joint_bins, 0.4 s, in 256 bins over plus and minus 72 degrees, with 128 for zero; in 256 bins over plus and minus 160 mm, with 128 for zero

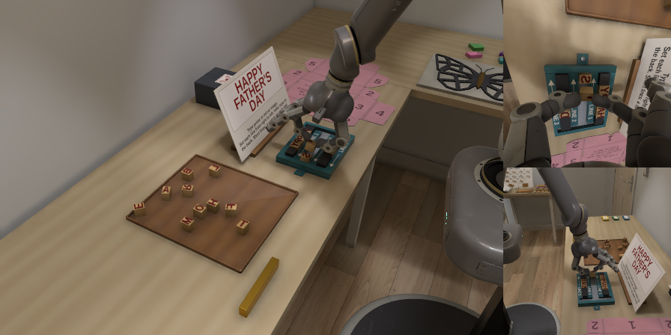R joints 9 18 -18 133 27 21 -52, 471 -173 64, 24 -3 -97, 96 -14 25, 16, tips 0 -22 158, 30 106 170, 0 18 160, -30 106 170. Torso joints 694. Camera 294 713 697, 28 -73 -63, -93 -36 0

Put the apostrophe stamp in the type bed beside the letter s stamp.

132 130 132 129 132 125 124 3 128 128 128 128 128 128 128 128 128 128 128 128 128
